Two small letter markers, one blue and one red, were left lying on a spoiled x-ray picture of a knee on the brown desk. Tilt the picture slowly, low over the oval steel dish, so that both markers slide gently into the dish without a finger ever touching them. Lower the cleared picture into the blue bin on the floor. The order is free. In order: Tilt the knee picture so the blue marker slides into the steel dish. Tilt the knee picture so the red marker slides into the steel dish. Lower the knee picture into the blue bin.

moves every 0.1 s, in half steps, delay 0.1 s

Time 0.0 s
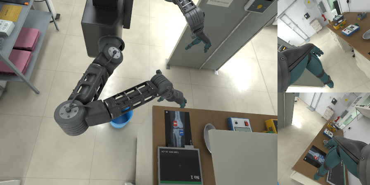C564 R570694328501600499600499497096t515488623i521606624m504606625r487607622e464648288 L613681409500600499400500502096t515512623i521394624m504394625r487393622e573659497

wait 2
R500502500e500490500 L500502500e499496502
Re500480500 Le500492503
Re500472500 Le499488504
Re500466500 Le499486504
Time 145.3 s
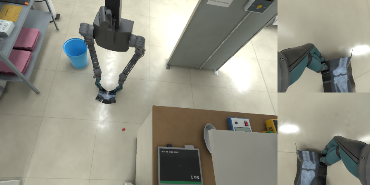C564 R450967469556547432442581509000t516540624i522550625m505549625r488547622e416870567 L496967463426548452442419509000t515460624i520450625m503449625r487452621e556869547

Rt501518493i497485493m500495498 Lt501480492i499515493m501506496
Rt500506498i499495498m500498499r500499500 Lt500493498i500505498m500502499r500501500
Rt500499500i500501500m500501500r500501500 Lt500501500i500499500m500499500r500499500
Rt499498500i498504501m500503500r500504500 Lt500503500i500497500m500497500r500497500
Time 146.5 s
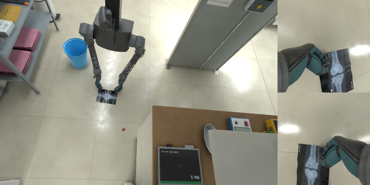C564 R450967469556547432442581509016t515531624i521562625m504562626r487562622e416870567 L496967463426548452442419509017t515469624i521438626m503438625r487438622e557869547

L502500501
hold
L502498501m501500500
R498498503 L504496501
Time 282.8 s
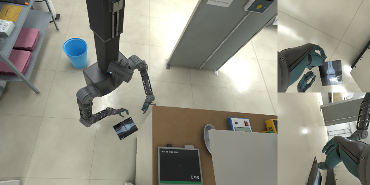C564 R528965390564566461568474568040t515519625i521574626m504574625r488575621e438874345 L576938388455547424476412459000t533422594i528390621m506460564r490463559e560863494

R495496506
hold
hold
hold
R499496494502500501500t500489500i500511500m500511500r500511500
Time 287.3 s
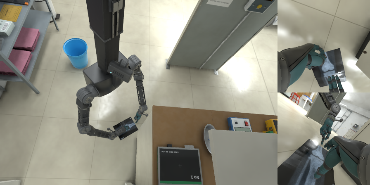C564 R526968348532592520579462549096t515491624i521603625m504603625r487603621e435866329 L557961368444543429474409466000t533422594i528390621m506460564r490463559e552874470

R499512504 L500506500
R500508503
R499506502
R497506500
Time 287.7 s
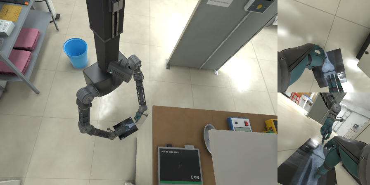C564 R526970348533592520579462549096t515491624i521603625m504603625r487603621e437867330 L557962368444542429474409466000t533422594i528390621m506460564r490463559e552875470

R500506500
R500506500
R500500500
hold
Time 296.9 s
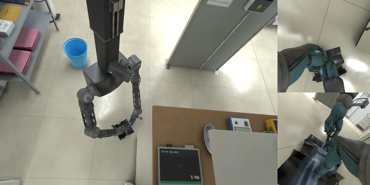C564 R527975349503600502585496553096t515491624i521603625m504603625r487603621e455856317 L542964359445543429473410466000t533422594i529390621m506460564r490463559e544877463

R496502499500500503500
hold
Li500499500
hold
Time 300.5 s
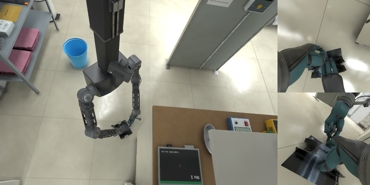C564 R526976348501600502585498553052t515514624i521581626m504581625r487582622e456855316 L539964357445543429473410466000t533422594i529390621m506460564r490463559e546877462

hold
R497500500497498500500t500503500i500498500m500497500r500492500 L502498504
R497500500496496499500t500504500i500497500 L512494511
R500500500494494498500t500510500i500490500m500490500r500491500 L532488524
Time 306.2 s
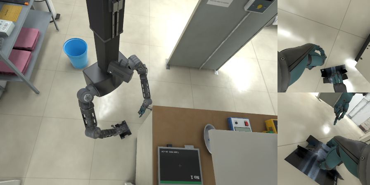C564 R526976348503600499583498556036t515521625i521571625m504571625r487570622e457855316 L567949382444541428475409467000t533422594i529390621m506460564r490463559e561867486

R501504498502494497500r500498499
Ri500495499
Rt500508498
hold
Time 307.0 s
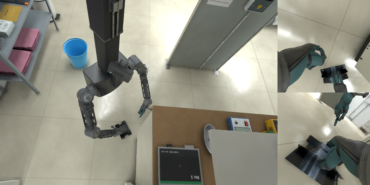C564 R526976348504600500581497559035t515522624i521572626m504571626r487570621e456856317 L567949382444541428475409467000t533422594i529390621m506460564r490463559e561867486

R496502502
R496500502
R497498500
R499494502m500497499r501499500
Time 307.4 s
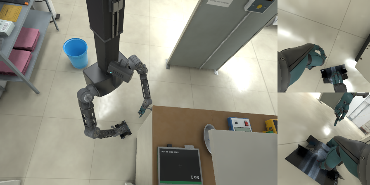C564 R526976348504600500581497559035t515522624i521572626m504571626r487570621e455856317 L567949382444541428475409467000t533422594i529390621m506460564r490463559e561867486

R500492500
R500490500
R501490498
R501492498
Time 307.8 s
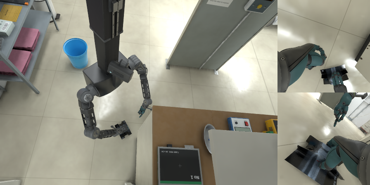C564 R526974348504600500581497559035t515522624i521572626m504571625r488570622e455855316 L567949382444541428475409467000t533422594i529390621m506460564r490463559e561867486

R500494500
hold
R500498500
hold
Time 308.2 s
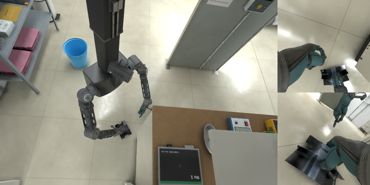C564 R526973348504600500581497559035t515522624i521572626m504571625r488570622e455854314 L567949382444541428475409467000t533422594i529390621m506460564r490463559e561867486

hold
hold
hold
hold
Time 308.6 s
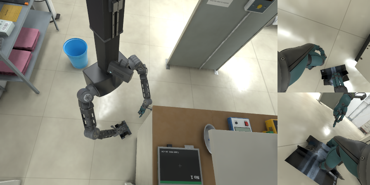C564 R526973348504600500581496559036t515521624i521572626m504571625r488570622e455854314 L567949382444541428475409467000t533422594i529390621m506460564r490463559e561867486

hold
R500496500t501509499r499499500
R500492500
R500484500
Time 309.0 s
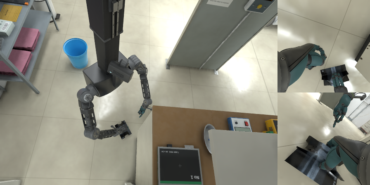C564 R526972348504600500581496559036t515521624i521572626m504571625r488570622e455854314 L567949382444541428475409467000t533422594i529390621m506460564r490463559e561867486

R500478500
R500472500
R501468498
R500466500
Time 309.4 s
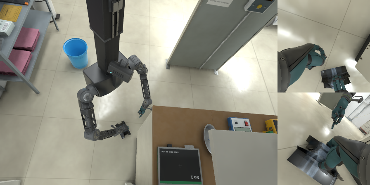C564 R526967348504600500581496559036t515521624i521572626m504571625r487570622e457848309 L567949382444541428475409467000t533422594i529390621m506460564r490463559e561867486

R498466499
R498466499
R500470500
R502476501
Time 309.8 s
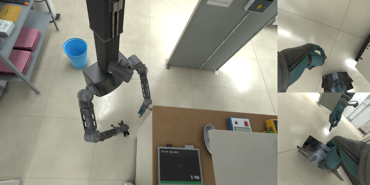C564 R526961348505600500581496559036t515521624i521572626m504571625r487570622e458843306 L567949382444541428475409467000t533422594i529390621m506460564r490463559e561867486

R502486501
R500492500
hold
hold
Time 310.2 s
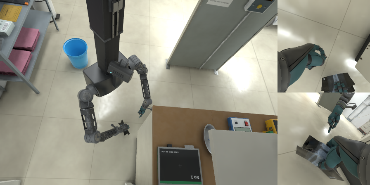C564 R526958348504600500581496559036t515521624i521572626m504571625r487570622e460839304 L567949382444541428475409467000t533422594i529390621m506460564r490463559e561867486

hold
R498498496503500500500
R495496494504498498500
R486492485506498495500
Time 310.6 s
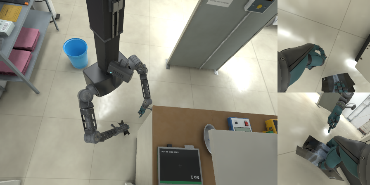C564 R526958348505600501581495559036t515521624i521572626m504571625r487570622e459839304 L567949382444541428475409467000t533422594i529390621m506460564r490463559e561867486

R481486478509498492500
R474480465511500488500
R470474457514500485500e389526515
R462468447515502484500e383522523
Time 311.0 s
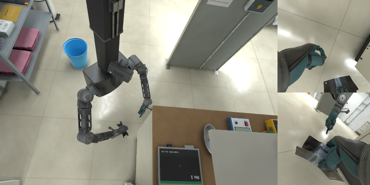C564 R521953342513599509579485559036t515521624i521572626m504571625r487570622e440844304 L567949382444541428475409467000t533422594i529390621m506460564r490463559e561867486

R459462442516506482500e395512524
R460456437517510480500
R464452435514514481500
R465450436512518481500
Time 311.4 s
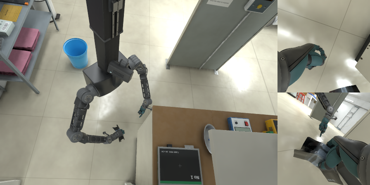C564 R513945330526595518580468552036t515521624i521572626m504571625r487570622e420844309 L566949382444541428475409467000t533422594i529390621m506460564r490463559e561867486

R468450439509522484500
R470450443508528486500
R476450449507530488500
R479454454503532490500
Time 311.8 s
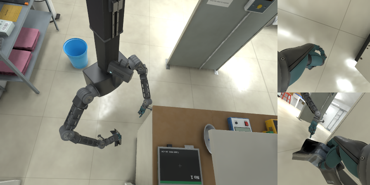C564 R507934318539590518584457535036t515521624i521572626m504571625r487570622e407839311 L567949382444541428475409467000t533422594i529390621m506460564r490463559e561867486

R486456459500532493500
R489458464500532493500 L502500501
R494460468499530494500
R494462471498530496500
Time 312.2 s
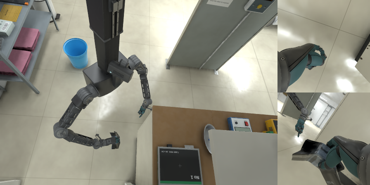C564 R505925310546588508587453515036t515521624i521572626m504571625r487570622e397835315 L567949382444541428475409467000t533422594i529390621m506460564r490463559e561867486

R496462472498530496500
R498464473498532496500
R501464476500532497500
R502464477498530499500
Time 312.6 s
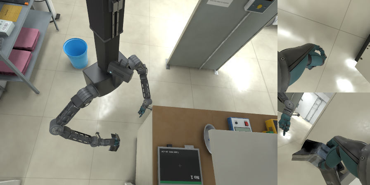C564 R504917304549587497587451497036t515521624i521572626m504571625r487570622e390835322 L567949382444541428475409467000t533422594i529390621m506460564r490463559e561867486

R504462475498530499500m500497499r501498499
R505462474498530499500
R505460474497532500500
R506458472497532500500t500509499r501500500
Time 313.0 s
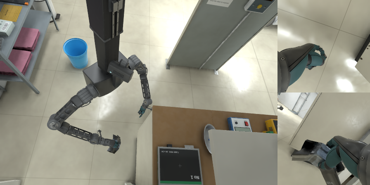C564 R505909298547587485585451479036t515521625i521572626m504571625r488569621e385840333 L567949382444541428475409467000t533422594i529390621m506460564r490463559e561867486

R508458473499532502500
R510454470500532503500
R514450465501532506500
R516444459501532508500
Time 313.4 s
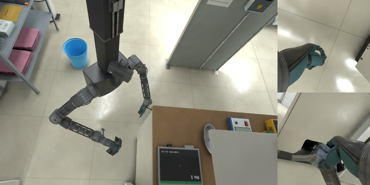C564 R506901293541588476579453462036t515521625i521572626m504571625r489570621e385847343 L567949382444541428475409467000t533422594i529390621m506460564r490463559e561867486

R518438456504532511500
R519432452509528514500
R520432447514522518500
R518436443519514522500 L500500497
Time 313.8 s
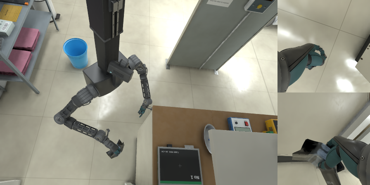C564 R509889283528592474573461444036t515521625i521572626m504571625r489570621e391854344 L567949382444541428475409467000t533422594i529390621m506460564r490463559e561867486

R516440445520508523500e549480407
R512448451522502524500e549474414
R510456460520498523500
R507466468518496519500
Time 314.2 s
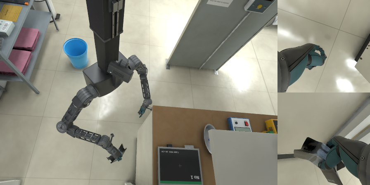C564 R511876272510599488575485436036t515521625i521572626m504571625r489570621e403849323 L567949382444541428475409467000t533422594i529390621m506460564r490463559e561867486

R505474474516494515500
R503482480513494512500
R502484481508496509500r499500500
R501490488506498505500
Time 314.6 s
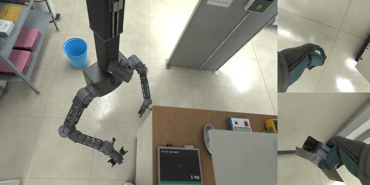C564 R512872268502600498578497437036t515521625i521572626m504571625r489570621e408846316 L567949382444541428475409467000t533422594i529390621m506460564r490463559e561867486

R502494494505498504500
hold
hold
hold
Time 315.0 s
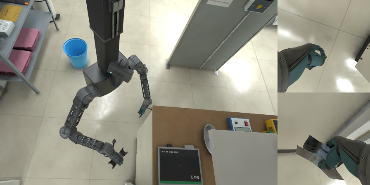C564 R512871267500600500579501438036t515521625i521572626m504571625r488570622e411845314 L567949382444541428475409467000t533422594i529390621m506460564r490463559e561867486

R500498500 L500498500
R500492500e498492499 L500492500e503492500
R500482500e498482499 L500484500e503482500
R500474500e497472500 L500476500e503474500
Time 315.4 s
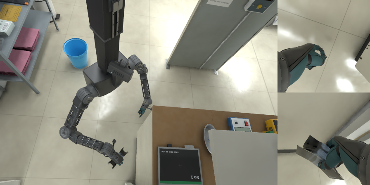C564 R512870267500600500579500438036t515521625i521572626m504571625r488570622e411844314 L567947382444541428475409467000t533422594i529390621m506460564r490463559e561865486

R500468500e499466502 L500468500e500466500
R500460500e500460500 L500460500e500460500
R500452500e501456498 L500452500e500456503
R500448500e501456498 L500448500e502456504
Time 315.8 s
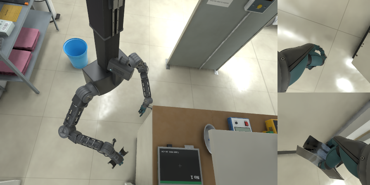C564 R512861267500600500579500438036t515521625i521572626m504571625r488570622e411836314 L567939382444541428475409467000t533422594i529390621m506460564r490463559e561857486

R500450500e501456498 L500448500e500456503
R500454500e500456500 L500456500e500456500
R500454500e500456500 L500456500e500456500
R498454499e500456500 L500454500e500456500
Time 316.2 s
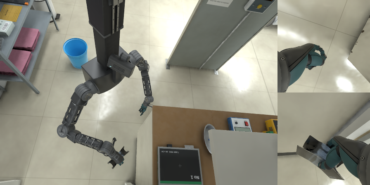C564 R512851267500600500579500438036t515521625i521572626m504571625r488570622e411827313 L567929382444541428475409467000t533422594i529390621m506460564r490463559e561848487

R500458500e500456500 L500458500e500456500
R500458500e500456500 L500458500e501456498
R500456500e500456500 L500456500e500456500
R500456500e500456500 L500456500e500456500
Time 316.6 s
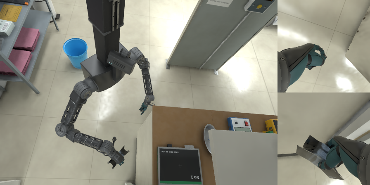C564 R512842267500600500579500438036t515521625i521572626m504571625r488570622e411818313 L567920382444541428475409467000t533422594i529390621m506460564r490463559e562839487

R500460500e500456500 L500458500e498458499
R500458500e500456500 L498456499e500458500
R500456500e500458500 L500456500e500458500
R500456500e500458500 L500458500e500458500
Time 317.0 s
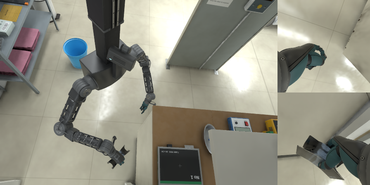C564 R512835267500600500579500438036t515521625i521572626m504571625r488570622e411811313 L566912382444541428475409467000t533422594i529390621m506460564r490463559e561832487

R500460500e500458500 L500460500e500458497
R500458500e500456500 L500458500e500456500
R500458500e500456500 L500458500e501456498
R500456500e500456500 L500456500e500456500
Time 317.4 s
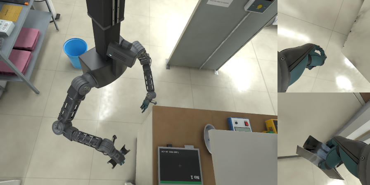C564 R512826267500600500579500438036t515521625i521572626m504571625r488570622e411802313 L567903382444541428475409467000t533422594i529390621m506460564r490463559e561824487

R500456500e500456500 L500456500e500456500
R500454500e500456500 L500454500e500456500
R500456500e500456500 L500456500e500456500
R501458498e500456500 L500458500e498456499
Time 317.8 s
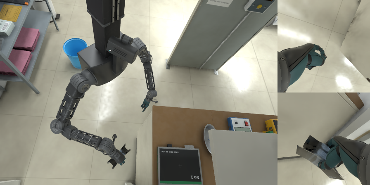C564 R512817267500600500579500438036t515521625i521572626m504571625r488570622e411793313 L567894382444541428475409467000t533422594i529390621m506460564r490463559e561814487

R500458500e500456500 L500458500e498456499
R500454500e500456500 L500456500e500456500
R500456500e500456500 L500456500e500456500
R500454500e500456500 L500454500e500456500
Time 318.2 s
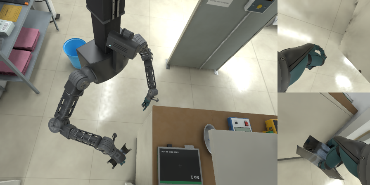C564 R512808267500600500579500438036t515521625i521572626m504571625r488570622e411784313 L567885382444541428475409467000t533422594i529390621m506460564r490463559e561805487

R500456500e500456500 L500456500e500456500
R500460500e499458502 L500460500e501458498
R500468500e498460503 L500468500e499460494
R500478500e499470504 L500478500e499468494
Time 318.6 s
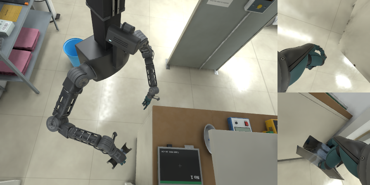C564 R512798267500600500579500438036t515521625i521572626m504571625r488570622e411773314 L567876382444541428475409467000t533422594i529390621m506460564r490463559e561794486

R500486500e499482502 L500488500e500482497
L500494500
hold
hold
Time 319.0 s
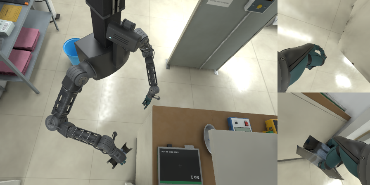C564 R512797267500600500579500438036t515521625i521572626m504571625r488570622e411771314 L567874382444541428475409467000t533422594i529390621m506460564r490463559e561792486

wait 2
R500494500e500494500 L500494500e500494500
R500486500e500486500 L500486500e500486500
R500476500e500476500 L500476500e500476500
R500468500e500468500 L500468500e498468499
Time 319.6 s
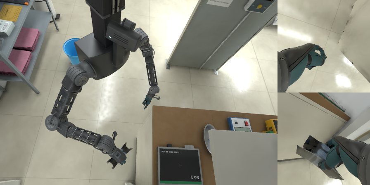C564 R512795267500600500579500438036t515521625i521572626m504571625r488570622e411768314 L567872382444541428475409467000t533422594i529390621m506460564r490463559e561790486

R500460500e500460500 L500462500e498460499
R500454500e500456500 L500454500e500456500
R500446500e501454498 L500446500e502454504
R500446500e502454497 L500446500e502454504
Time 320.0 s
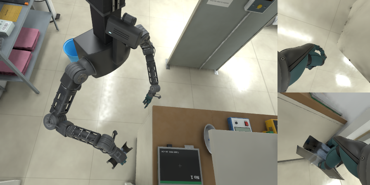C564 R512786267500600500579500438036t515521625i521572626m504571625r488570622e411760314 L567864382444541428475409467000t533422594i529390621m506460564r490463559e561781487

R500448500e501454498 L500450500e502454501
R500454500e500454500 L500454500e500454500
R500456500e500454500 L500456500e500454500
R500458500e500456500 L500456500e500456500
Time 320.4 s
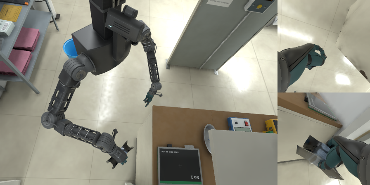C564 R512776267500600500579500438036t515521625i521572626m504571625r488570622e411750313 L567853382444541428475409467000t533422594i529390621m506460564r490463559e561771487

R500456500e500456500 L500454500e500456500
R500452500e500454500 L500454500e500456500
R500454500e500454500 L500456500e500456500
R500458500e500456500 L500458500e500458497
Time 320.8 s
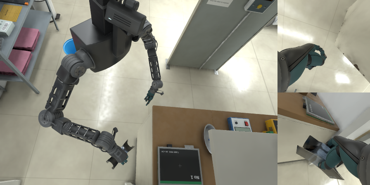C564 R512768267500600500579500438036t515521625i521572626m504571625r488570622e411743313 L567845382444541428475409467000t533422594i529390621m506460564r490463559e561764487

R500458500e500456500 L498456499e500456500
R500456500e500456500 L500456500e501456498
R500454500e500456500 L501454498e500456500
R500456500e500456500 L500458500e500456500
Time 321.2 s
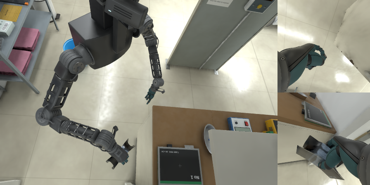C564 R512759267500600500579500438036t515521625i521572626m504571625r488570622e411734313 L566836382444541428475409467000t533422594i529390621m506460564r490463559e561755487

R500456500e500456500 L500456500e500456500
R500458500e500456500 L500458500e500456500
R500456500e500456500 L500456500e500456500
R500456500e500456500 L500456500e500456500
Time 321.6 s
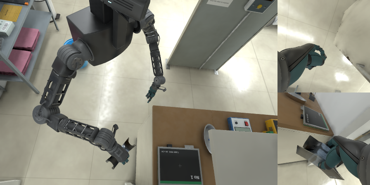C564 R512749267500600500579500438036t515521625i521572626m504571625r488570622e411723313 L567826382444541428475409467000t533422594i529390621m506460564r490463559e561744487

R498454499e500456500 L500454500e500456500
R500456500e500456500 L500456500e500456500
R500458500e500456500 L500458500e500456500
R500458500e500456500 L500458500e500456500
